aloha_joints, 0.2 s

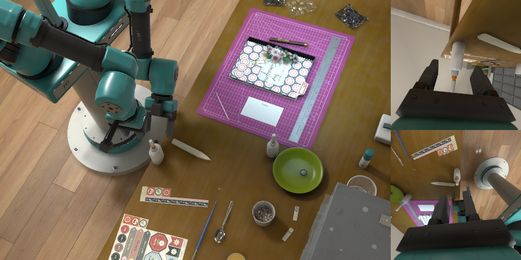R joints -10 29 100 -24 56 -86, 616 -240 281, 1 1 -100, -94 -34 -1, 29. L joints -26 56 118 -40 -27 -6, 578 -142 81, 28 -72 -64, 93 36 0, 67. Camera 1174 -530 1349, -35 32 -88, 81 58 -11
[-0.449, 0.970, 2.061, -0.690, -0.472, -0.106, 0.71, -0.180, 0.504, 1.752, -0.411, 0.981, -1.493, 0.31]

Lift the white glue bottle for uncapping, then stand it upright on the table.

[-0.457, 0.993, 2.032, -0.688, -0.467, -0.100, 0.71, -0.181, 0.504, 1.752, -0.411, 0.981, -1.493, 0.31]
